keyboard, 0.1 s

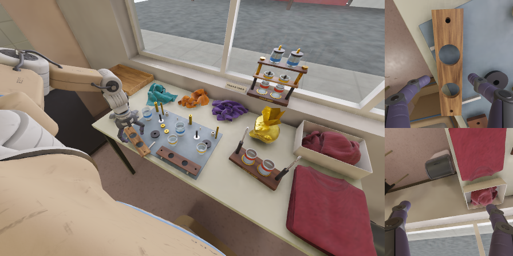R 603 256 20, 32 91 26, -63 0 77, 126, tips 0 -74 146, 0 74 147. L -295 576 460, 0 100 0, 77 0 64, 65, tips 0 41 146, 0 -40 146. Base. Head 36 48. Camera 627, 0 74 67, 100 0 0

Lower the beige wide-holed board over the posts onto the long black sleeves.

L> d1
